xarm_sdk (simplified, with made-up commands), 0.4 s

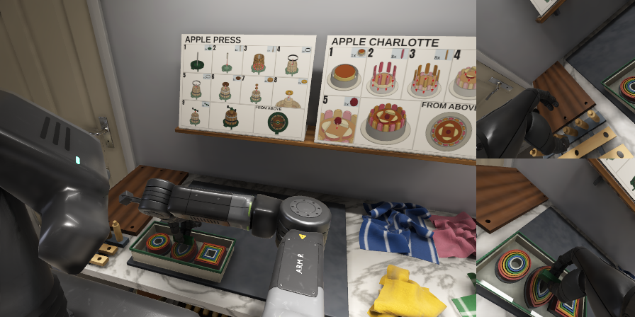R 438 99 941, -4 -2 -100, 100 3 -4, 8, tips 16 35 124, 23 58 125, 9 57 125, -11 43 56, -22 42 51. L 431 381 1006, 0 0 -100, -100 3 0, 63, tips 15 -7 124, 24 -86 125, 6 -86 125, -10 -40 66, -21 -39 60. Base. Camera -76 -231 1505, 83 27 -48, 30 -95 -2
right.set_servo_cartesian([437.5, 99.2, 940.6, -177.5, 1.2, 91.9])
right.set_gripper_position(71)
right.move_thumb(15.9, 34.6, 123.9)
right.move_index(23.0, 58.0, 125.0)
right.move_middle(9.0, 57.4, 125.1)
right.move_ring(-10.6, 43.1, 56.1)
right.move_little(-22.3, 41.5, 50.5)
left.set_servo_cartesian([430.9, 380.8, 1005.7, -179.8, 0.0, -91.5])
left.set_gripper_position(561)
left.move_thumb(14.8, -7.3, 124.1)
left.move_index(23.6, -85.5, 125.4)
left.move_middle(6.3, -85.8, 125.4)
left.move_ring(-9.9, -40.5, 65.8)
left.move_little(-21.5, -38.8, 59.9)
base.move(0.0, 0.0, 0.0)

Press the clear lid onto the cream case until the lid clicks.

right.set_servo_cartesian([431.5, 100.8, 938.2, -179.7, 1.4, 91.8])
right.set_gripper_position(0)
right.move_thumb(18.0, 63.1, 111.7)
right.move_index(20.8, 44.8, 119.8)
right.move_middle(5.2, 43.5, 117.8)
right.move_ring(-10.8, 43.3, 56.1)
right.move_little(-22.0, 41.5, 50.4)
left.set_servo_cartesian([430.9, 381.1, 1005.6, -179.8, 0.0, -91.5])
left.set_gripper_position(566)
left.move_thumb(15.0, -7.5, 124.1)
left.move_index(23.6, -85.7, 125.4)
left.move_middle(6.2, -86.0, 125.4)
left.move_ring(-10.1, -40.4, 64.9)
left.move_little(-21.3, -38.7, 60.0)
base.move(-0.1, -0.1, 0.0)
